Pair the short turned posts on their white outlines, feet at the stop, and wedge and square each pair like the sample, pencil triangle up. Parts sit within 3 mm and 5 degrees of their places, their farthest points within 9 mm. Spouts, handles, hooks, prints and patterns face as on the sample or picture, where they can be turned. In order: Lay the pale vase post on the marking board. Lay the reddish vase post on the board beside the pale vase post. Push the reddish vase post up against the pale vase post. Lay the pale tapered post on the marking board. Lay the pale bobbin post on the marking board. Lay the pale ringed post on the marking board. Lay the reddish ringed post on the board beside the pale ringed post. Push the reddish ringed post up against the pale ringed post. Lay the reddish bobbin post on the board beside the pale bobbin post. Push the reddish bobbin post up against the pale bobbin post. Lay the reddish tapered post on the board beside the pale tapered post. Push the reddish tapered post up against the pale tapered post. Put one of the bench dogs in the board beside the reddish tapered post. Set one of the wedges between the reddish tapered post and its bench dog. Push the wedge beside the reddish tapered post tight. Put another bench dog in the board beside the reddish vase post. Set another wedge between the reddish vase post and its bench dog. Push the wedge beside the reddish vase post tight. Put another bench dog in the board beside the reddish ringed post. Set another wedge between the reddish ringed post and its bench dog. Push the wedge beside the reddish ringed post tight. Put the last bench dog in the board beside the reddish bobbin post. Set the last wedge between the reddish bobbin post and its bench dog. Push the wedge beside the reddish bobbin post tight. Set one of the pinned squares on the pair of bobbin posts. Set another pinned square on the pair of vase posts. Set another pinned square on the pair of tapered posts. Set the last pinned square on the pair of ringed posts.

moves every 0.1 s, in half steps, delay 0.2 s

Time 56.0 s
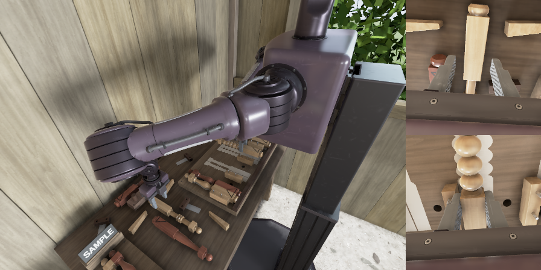C536 R540667444500600501556500583029e575570502 L444672373500600500556500583047e457555316

hold
hold
hold
R503498500
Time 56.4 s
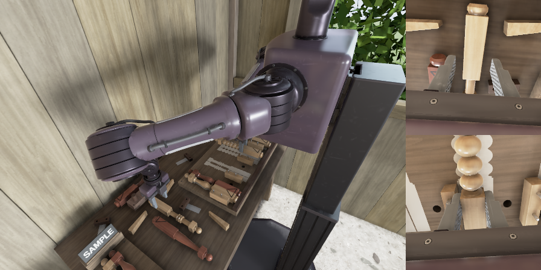C536 R540667444500600500556500583029e575570502 L444672373500600500556500583047e457555316

R506498501
hold
hold
hold
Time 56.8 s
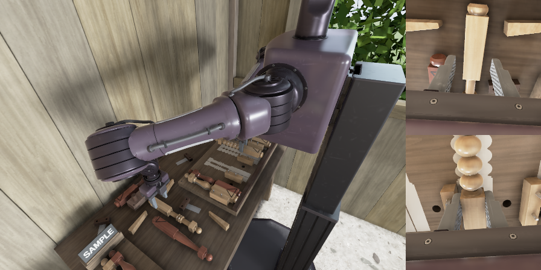C536 R540667444500600500556500583029e576570502 L444672373500600500556500583047e457555316

R500510500
R501520502
R503526500
R503528500
R503526500
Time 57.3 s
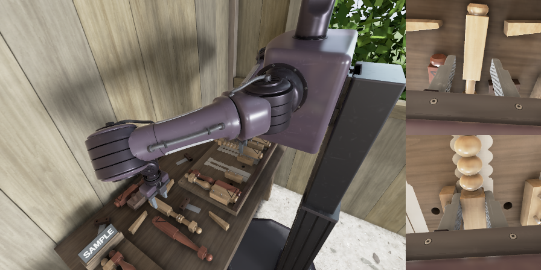C536 R540671444500600500556500583029e576572502 L444672373500600500556500583047e457555316

R502522499498500501510
R502512499500500500505
hold
hold
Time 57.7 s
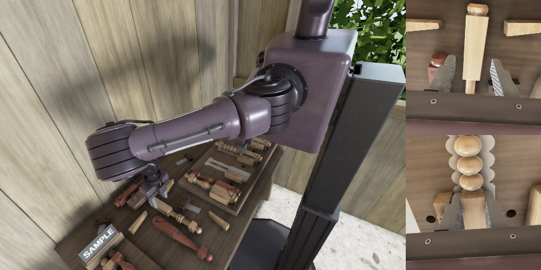C536 R540676444500600500556500583030e576574501 L444672373500600500556500583047e457555316

hold
hold
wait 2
R503480500 L503512500
R503458500 L503524500
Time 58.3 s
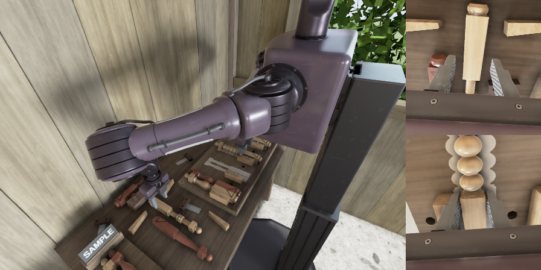C536 R540676444500600500556500583034e576574501 L444672373500600500556500583047e457555316

R500432500 L504534499
R502414499e498458514 L504538499
R503424500e495460511 L503534498
R503448500e491464509 L502526499
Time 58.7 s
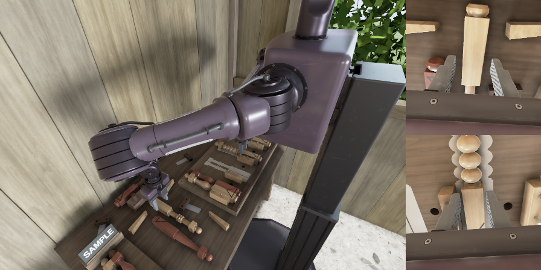C536 R540665444500600500556500583034e576568503 L444678373500600500556500583047e457559319

R503476500e492480503 L502514499
R503494500500500500500e496490501
Re497496500 L503498500
L503498500500500500460
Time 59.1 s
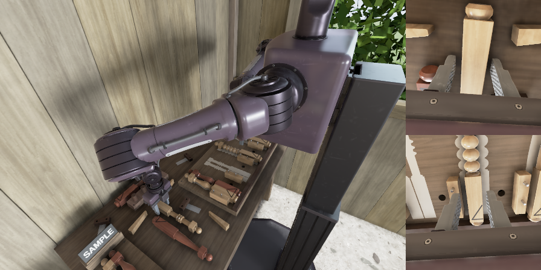C536 R540656444500600500556500583034e575563504 L444683373500600500556500583047e457561320

R502498499 L502498499500500500460
R502498499 L502498499500500500460
hold
L503498500500500500461
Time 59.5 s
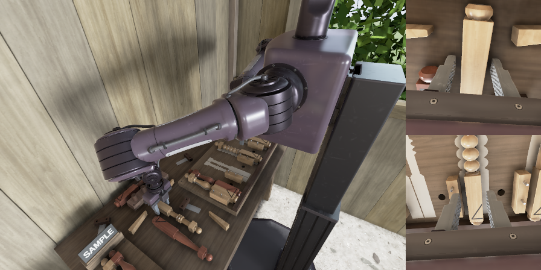C536 R540655444500600500556500583034e575562504 L444683373500600500556500583046e457561320

hold
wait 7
L503496500
hold
hold
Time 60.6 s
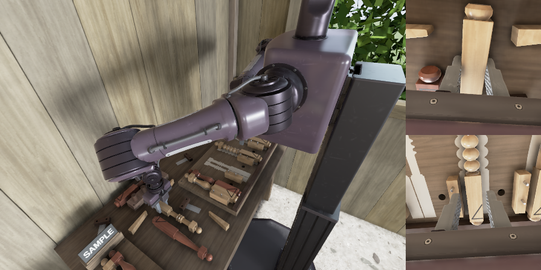C536 R540655444500600500556500583034e575562504 L444683373500600500556500583029e457561320

hold
R494496499497516502500 L503482500
R486490498491536504500 L504460502
R477484495486556505500 L509432509504500499500
R468480493482572505520 L515410518505500497500e503462476
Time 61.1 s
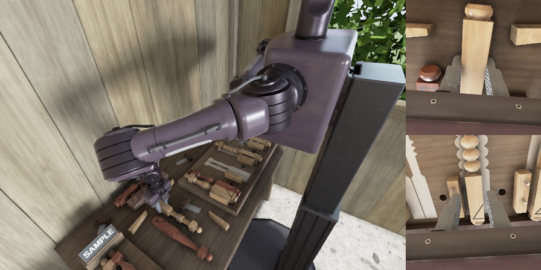C536 R539655444499600498563502577034e577562505 L444680373500600500556500583029e457559319

R464478494479580505500 L528402536510500493500e503462480
R464478494477580502500 L541408554516500488500e502468486
R464478494474580498500 L551424572521500485500
R462476495473580497500 L558440586525500483500
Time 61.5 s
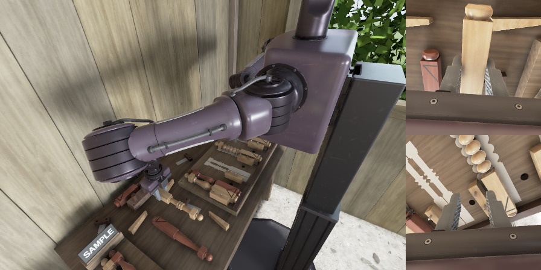C536 R532651443492599488591512539034e583562506 L447664378503600505556494583029e458553313

R462476495471580494500 L564454594526500482500
R464478494469578490500e518496502 L569466598528502480500
R464476494468576489500 L570472600529502479500
R462474495466576487500 L570472600529500479500
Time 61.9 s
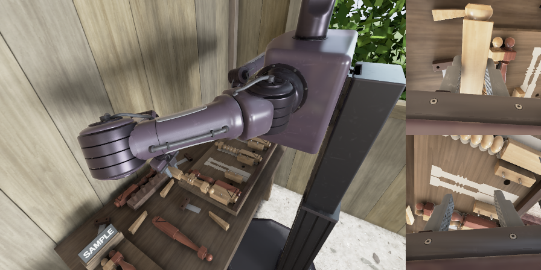C536 R523646441483595474595508469054e590562506 L461649399516595525554470579029e457551315

R464476494464576484500 L570472600531500481500e491518533
R464476494462574480500 L569472598531500481500
R464476494461572479500 L561474589528500480500
R463476492459570477500 L551476576525500483500
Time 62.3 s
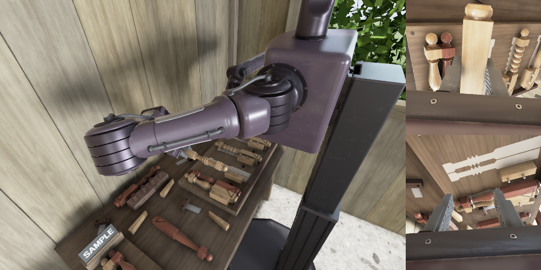C536 R514640440474589462561484422054e593563506 L476643421530584545548446569029e456555321

R463474492457568474500 L538482554519500489500
R464474494456566472500e499506498 L525490532511498495500
R464476494455564471500e496506498 L510494515505498497500
R465476493456560470500 L504496502502500499500
